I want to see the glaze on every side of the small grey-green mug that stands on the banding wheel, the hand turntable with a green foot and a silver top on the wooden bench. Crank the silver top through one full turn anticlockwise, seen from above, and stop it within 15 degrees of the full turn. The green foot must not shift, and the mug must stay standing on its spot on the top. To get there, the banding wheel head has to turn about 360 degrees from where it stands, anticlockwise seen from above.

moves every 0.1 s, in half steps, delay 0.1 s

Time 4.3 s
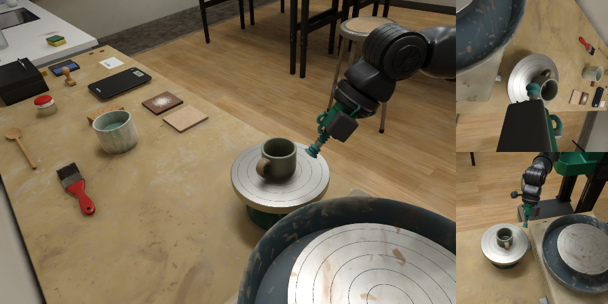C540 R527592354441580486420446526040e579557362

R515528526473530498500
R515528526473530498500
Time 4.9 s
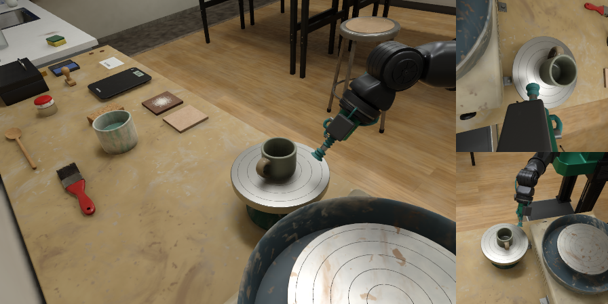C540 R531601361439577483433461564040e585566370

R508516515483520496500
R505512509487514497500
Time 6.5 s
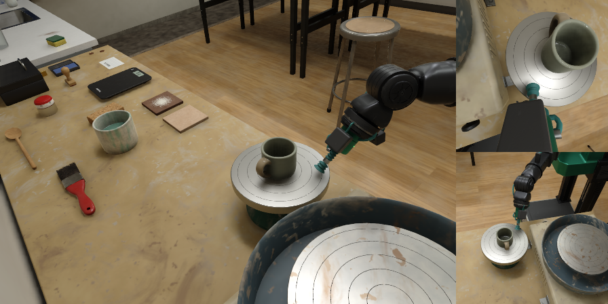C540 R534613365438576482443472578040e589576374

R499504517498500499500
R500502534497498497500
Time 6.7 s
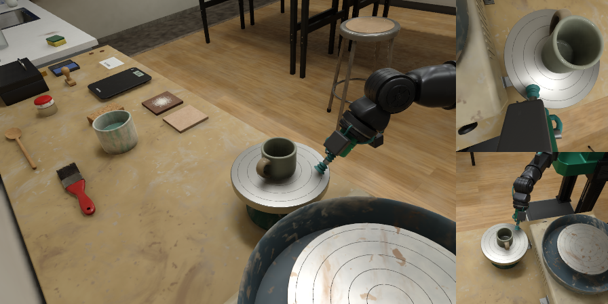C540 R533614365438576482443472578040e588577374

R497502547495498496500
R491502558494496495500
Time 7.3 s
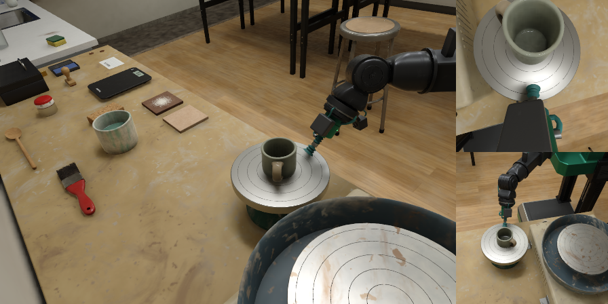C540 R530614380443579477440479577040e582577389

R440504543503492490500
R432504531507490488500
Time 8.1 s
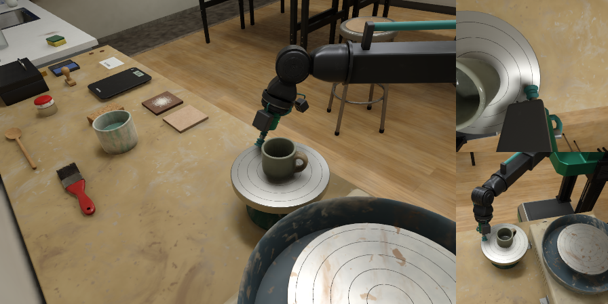C540 R504615389460590483426479564040e548572394

R444504461531492485500
R453504453530498483500
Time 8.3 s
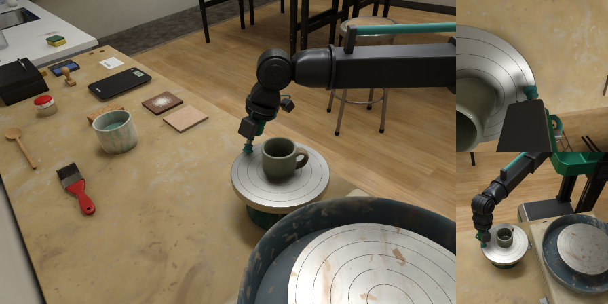C540 R497615386466594492422477558040e539571388

R463504448528506482500
R481502442525514482500
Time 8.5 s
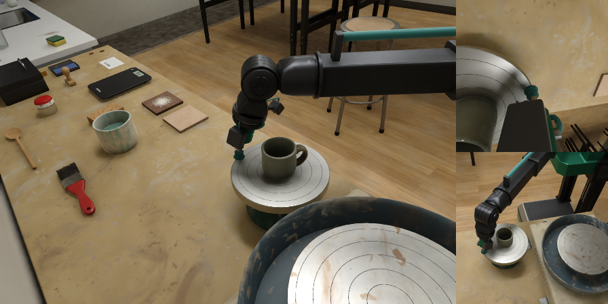C540 R492615381471596502420475554040e531570380

R493500440523518485500
R506500434518522491500
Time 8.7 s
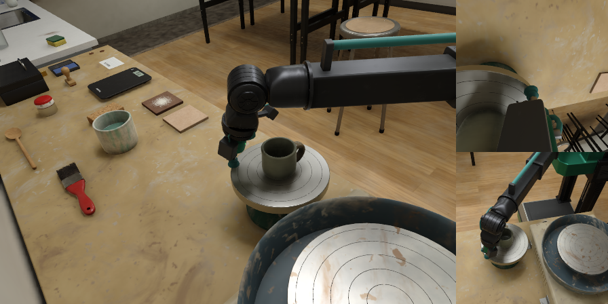C540 R490616375478597511421475556040e526570370

R517500430511524496500
R527500431502524501500
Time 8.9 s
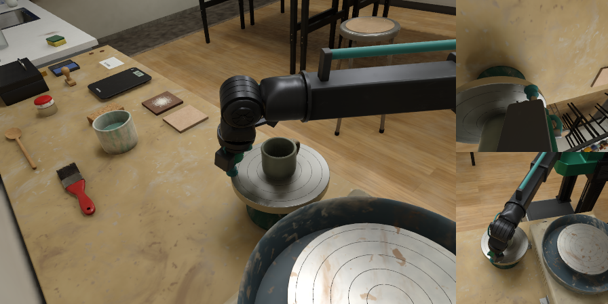C540 R490615369482597519424474560040e524570362

R536500436492522506500
R542502441484520513500
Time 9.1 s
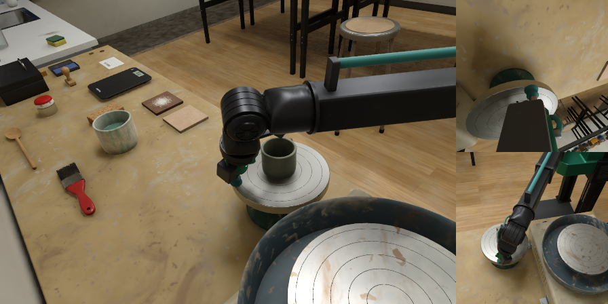C540 R493615362484596522429473565040e525570354

R549502445479518516500
R557500451473514517500
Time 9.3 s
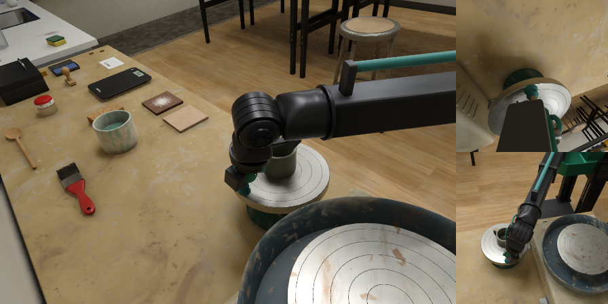C540 R497615356481597518435474572040e531570350

R563500459470512517500
R570500473469508515500
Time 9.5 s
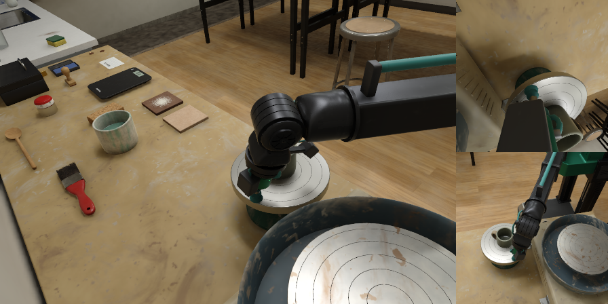C540 R502615351477597511441477577040e538570349

R571500487470506514500
R574500502470504514500
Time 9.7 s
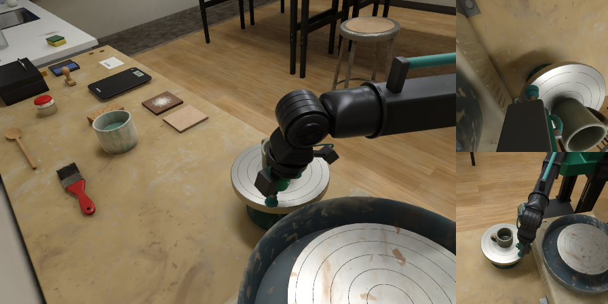C540 R509615348472596502444482581040e548570350

R572498514472504515500
R565498528476502516500
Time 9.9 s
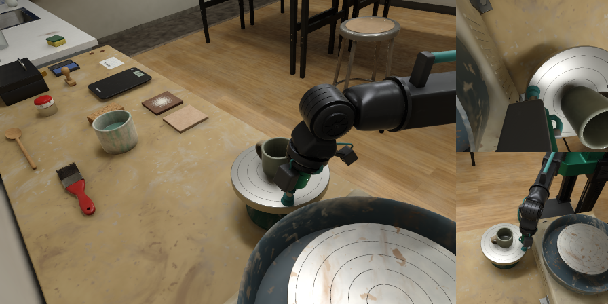C540 R517615348467594492446488584040e558571355

R559500539482500519500
R550500552485500521500
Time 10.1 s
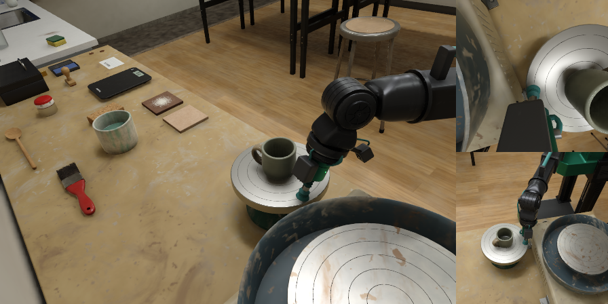C540 R524615350461591484448493585040e567572360

R542500559489500522500
R528500560493500520500
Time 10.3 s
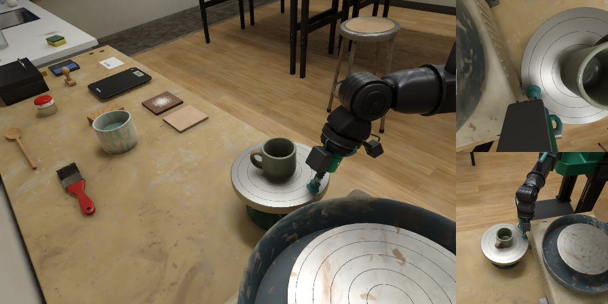C540 R529614355455587479448494585040e576574367

R519500555497500519500
R509500542498500514500
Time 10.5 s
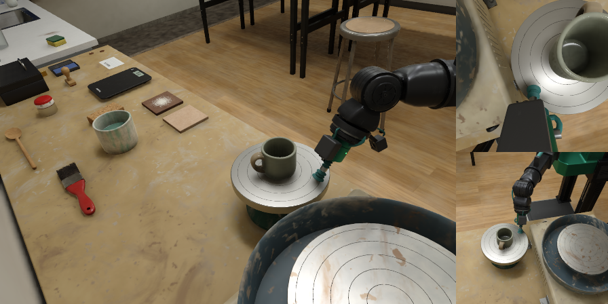C540 R532614361449583477449492585040e582575373

R504502529499500510500
R500504516
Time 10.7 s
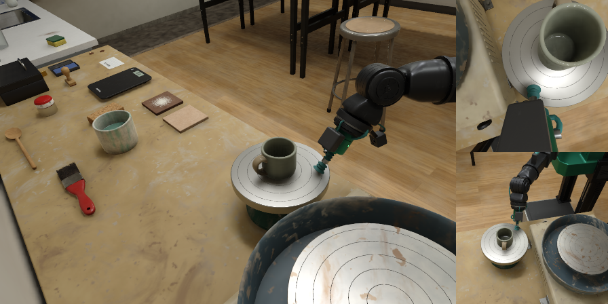C540 R534614366444580476449490586040e585576377

hold
hold
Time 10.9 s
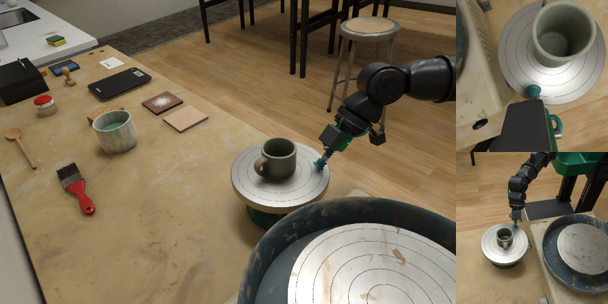C540 R534614368443578476450489586040e586577378

hold
R502496501
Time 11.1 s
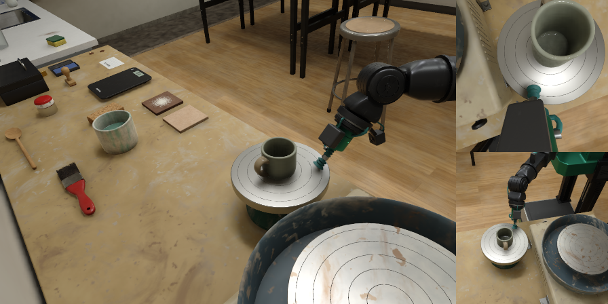C540 R534614368443578476450489586040e586577379

R506486502
R520470501
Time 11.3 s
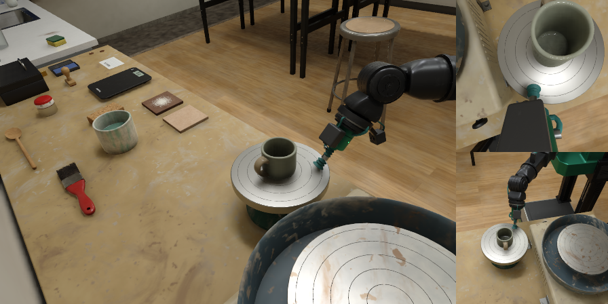C540 R534613368443578476450489586040e587576379

R537454500
R558434499
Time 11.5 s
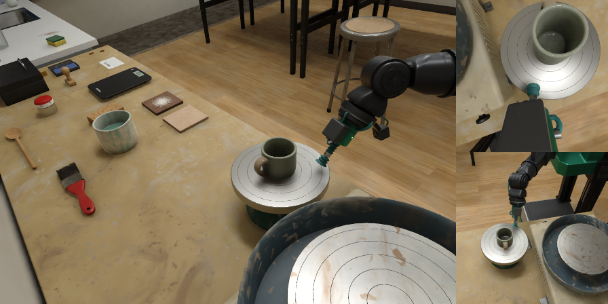C540 R536610368443579476449489586040e588574379

R571422497
R575416498
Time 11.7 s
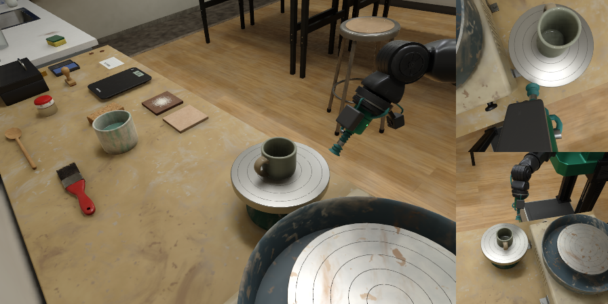C540 R543603368443578476449489586040e593569379

R572420498
R558438499
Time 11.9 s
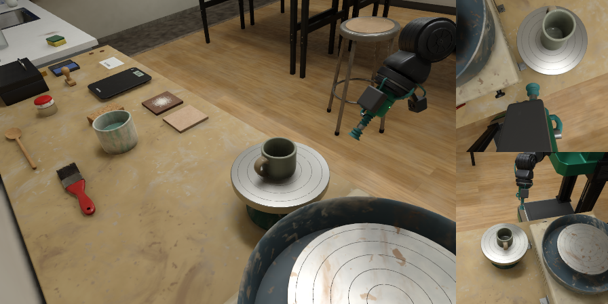C540 R551594368443578476449489586040e601562378

R541454498
R518478500
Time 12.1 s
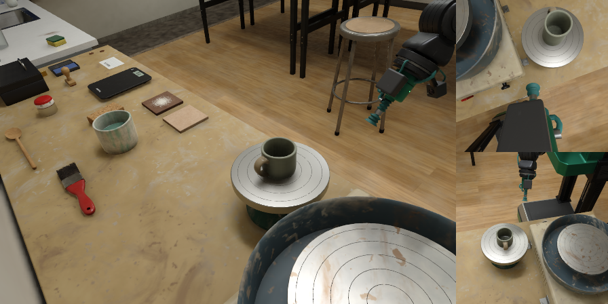C540 R557588367443579476449489586040e608556378

hold
R500500500
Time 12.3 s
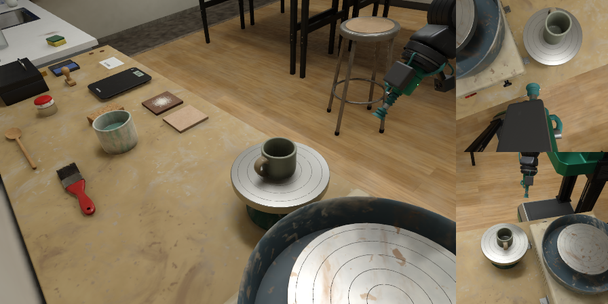C540 R558586367443578476449489586040e610554378

R500500500
hold
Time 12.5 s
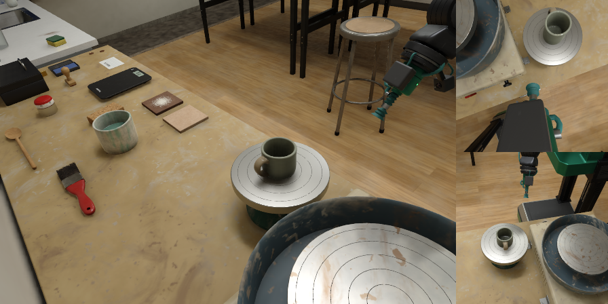C540 R558586367443578476449489586040e610554378

hold
hold
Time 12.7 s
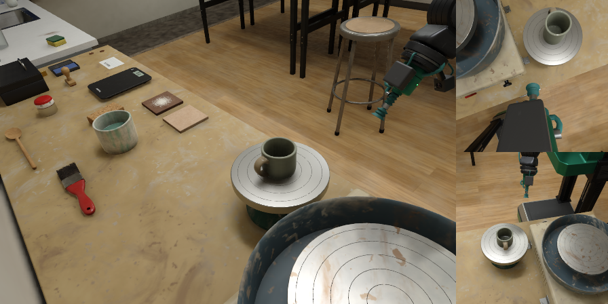C540 R558586367443578476449489586040e610554378

hold
hold
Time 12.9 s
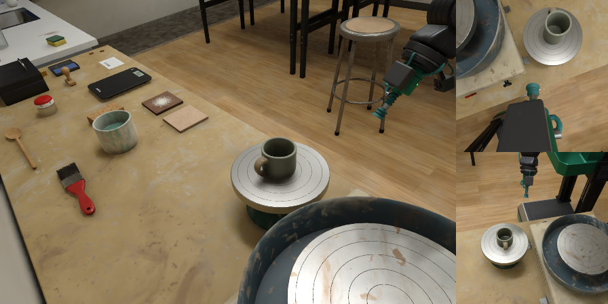C540 R558586367443578476449489586040e610554378

hold
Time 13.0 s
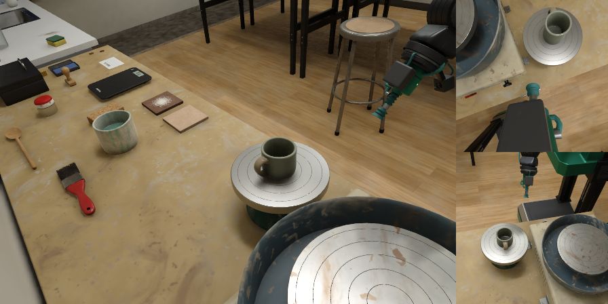C540 R558586367443578476449489586040e610554378

hold
hold
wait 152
done
